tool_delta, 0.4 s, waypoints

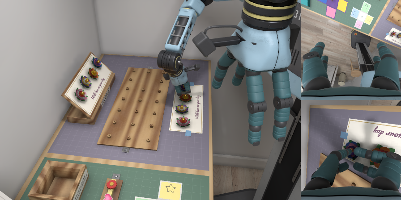R 127 683 967, 32 81 49, 14 47 -87, 2, tips 1 -5 134, 19 13 106, -19 13 105, -19 -13 106. L 140 276 334, 0 100 0, -20 0 98, 112, tips 19 66 131, 19 -66 131, -19 -66 131, -19 66 131. Base. Camera 715, -1 62 78, 100 2 0

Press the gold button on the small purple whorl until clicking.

R499498504498500499498t501514495i500500500m500500500r500500500 L501502499500500500500 B500500500
